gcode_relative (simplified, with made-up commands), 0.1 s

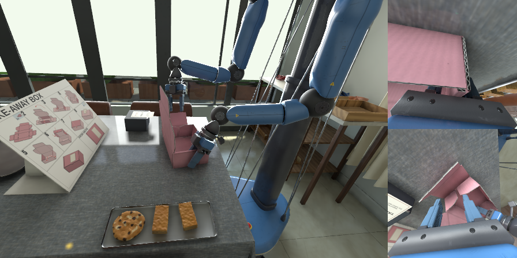R 449 -192 133, 3 35 -94, -85 50 16, 50. L 449 100 24, 51 6 -86, -3 100 5, 38. Base. Camera 626 644 489, -28 -83 -48, -96 28 7

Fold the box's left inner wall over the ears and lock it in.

T1 G91 G1 X0.4 Y-18.0 Z0.5 A3.6 B1.9 C-5.0 S49.6
T2 G91 G1 X-0.3 Y-0.8 Z1.1 A-1.0 B-0.1 C0.0 S38.9
